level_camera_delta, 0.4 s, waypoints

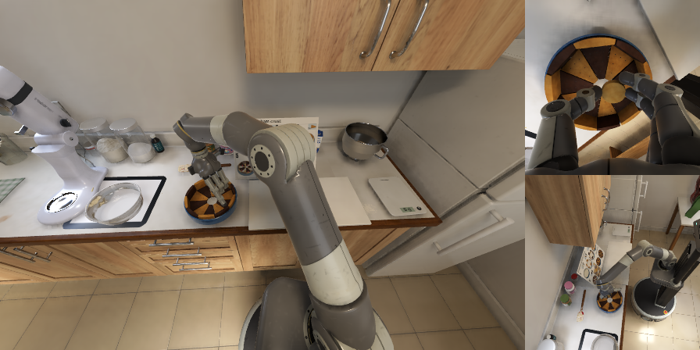R -209 601 482, 12 99 -12, 73 -17 -66, 38, tips 0 -30 175, 30 19 175, 0 32 178, -30 102 174. Base. Head 11 47. Camera 694, 0 73 68, 100 0 0

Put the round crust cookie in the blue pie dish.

R471513494500500501486t500509498i500501500m500485496r500504497 B500500500 E500500
